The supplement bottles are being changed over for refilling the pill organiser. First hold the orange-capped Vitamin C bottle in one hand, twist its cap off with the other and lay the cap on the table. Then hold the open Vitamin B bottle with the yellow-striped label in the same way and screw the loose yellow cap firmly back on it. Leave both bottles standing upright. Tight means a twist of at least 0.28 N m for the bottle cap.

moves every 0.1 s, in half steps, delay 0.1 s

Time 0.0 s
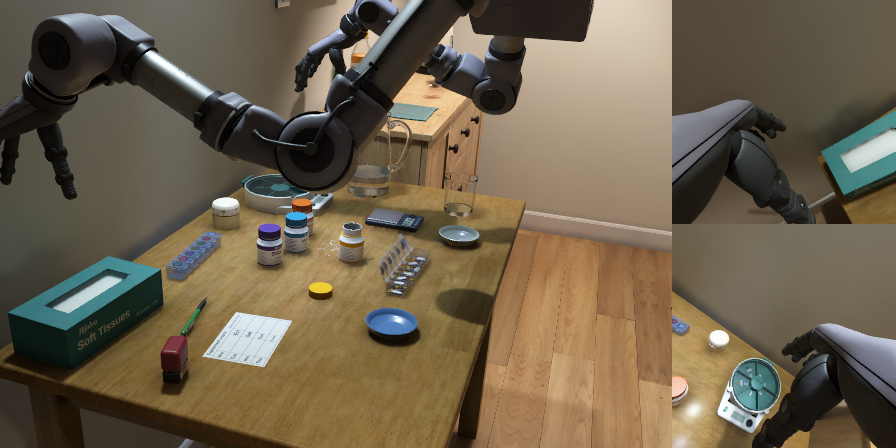C523 R495585647500600500406500534096t515488623i526605624m505606625r484606622l460602603e586575619 L399585476500600500594500466096t515512623i526395624m505394625r484394622l460398603e497565456

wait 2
Lr501511501l500502501
Lr504542494l505524507
Lr505563467l511553495
Lr503551447l512560467
Lr501523457l507539453
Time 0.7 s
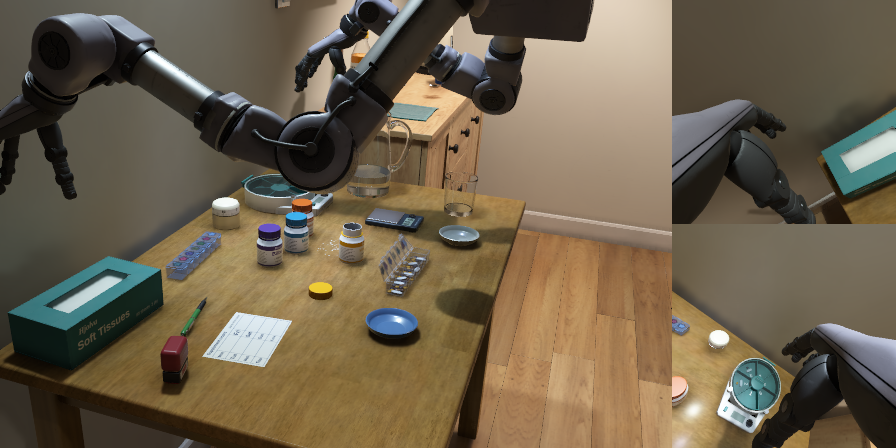C523 R495585647500600500406500534096t515488623i526605624m505606625r484606622l460602603e586575619 L399585476500600500594500466096t515512623i526395624m505394625r489450603l469439606e497565456

Lr500504479l502511465
Lr500501493l499499485
Lr500500495l500499494
hold
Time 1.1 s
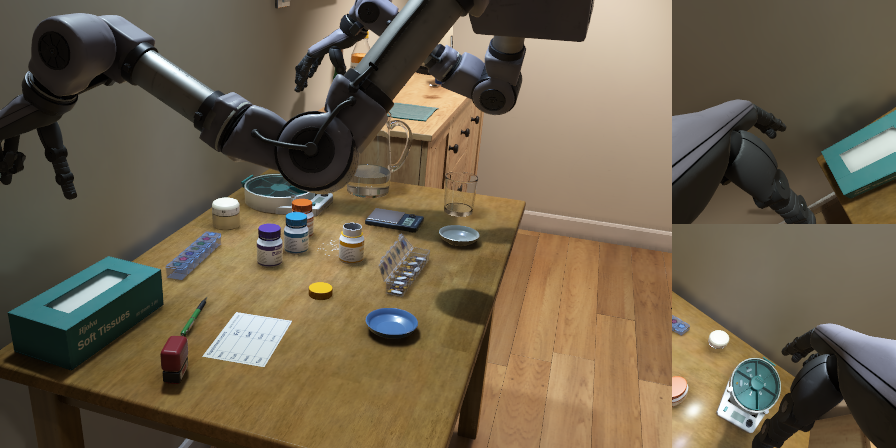C523 R495585647500600500406500534096t515488623i526605624m505606625r484606622l460602603e586575619 L399585476500600500594500466096t515512623i526395624m505394625r489461569l473462562e497565456

Rr501490501l500498501
Rr504458494l505476507
Rr505437467l511447495
Rr504449447l512440467
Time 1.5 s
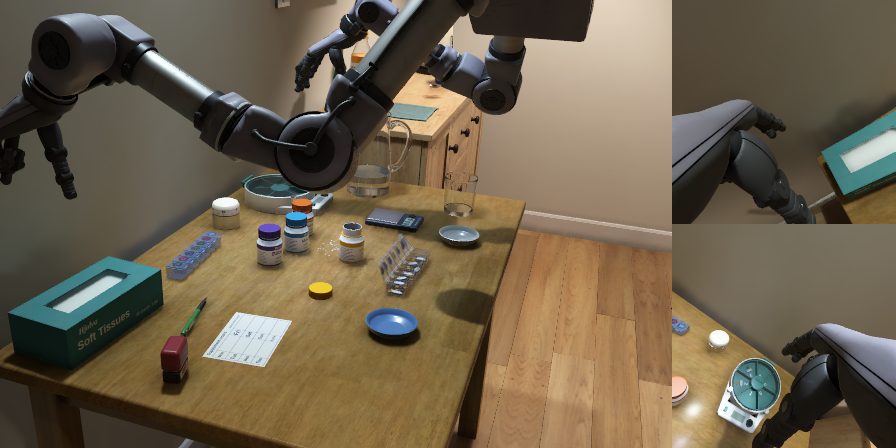C523 R495585647500600500406500534096t515488623i526605624m505606625r488563614l466575610e586575619 L399585476500600500594500466096t515512623i526395624m505394625r489460566l473463560e497565456

Rr501477457l507461453
Rr500496479l502489465
Rr500499493l499501485
Rr500500495l500501494
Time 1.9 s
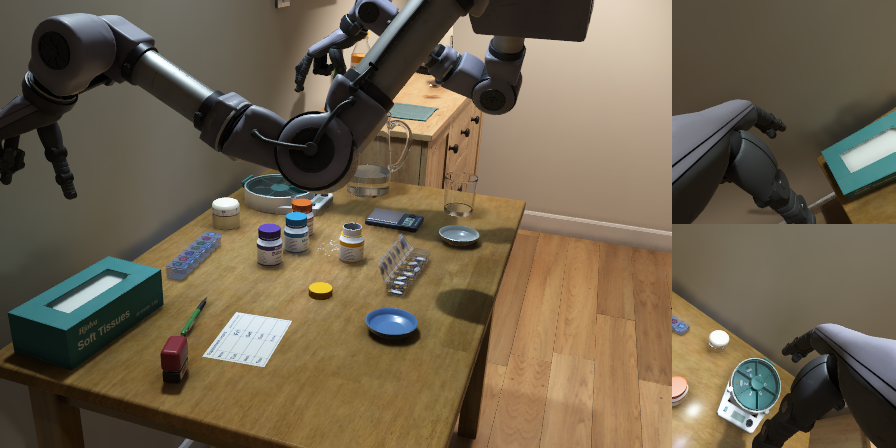C523 R495585647500600500406500534096t515488623i526605624m505606625r489539570l473537563e586575619 L399585476500600500594500466096t515512623i526395624m505394625r489460566l473463560e497565456

B497498498
Rr500501498 B490493494
B480486488
B470479482
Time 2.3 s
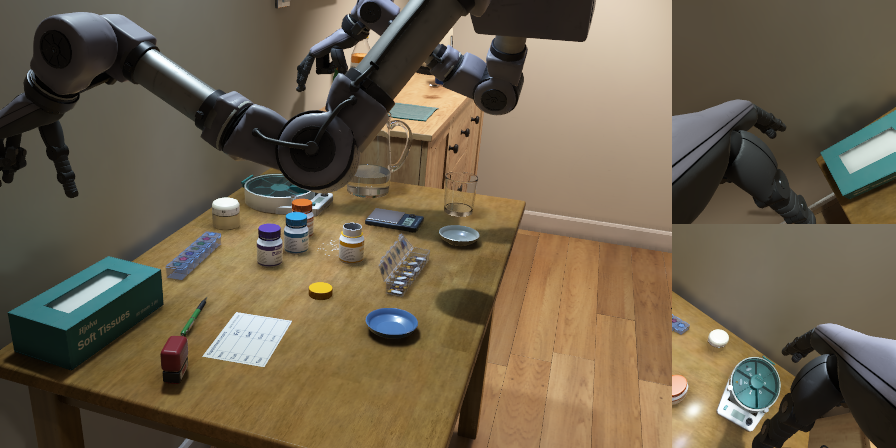C523 R501585649500600500406500535096t515488623i526605624m505606625r489540566l473537560e592575620 L402584480500600500594500465096t515512623i526395624m505394625r489460566l473463560e500565458

B462473476
B455469472
B448465468
B445463467
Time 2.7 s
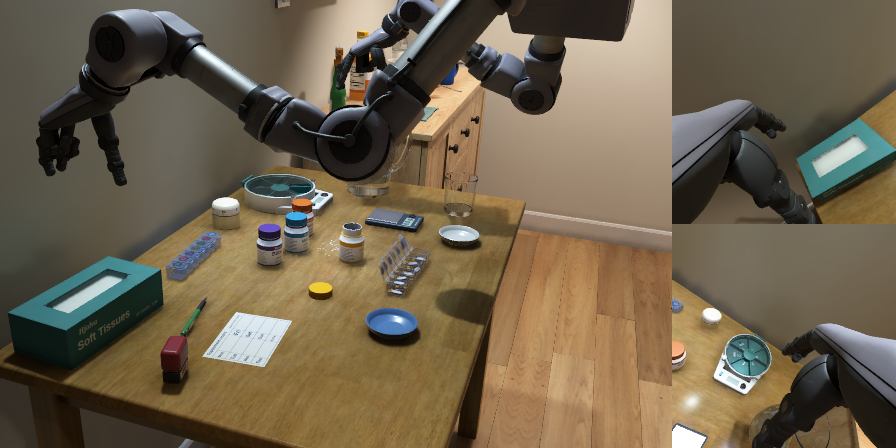C523 R532585660500600500409500542096t515488623i526605624m505606625r489540566l473537560e621575623 L421585499500600500591500458096t515512623i526395624m505394625r489460566l473463560e516565470

B443462465
B443462465
B447465468
B451467470
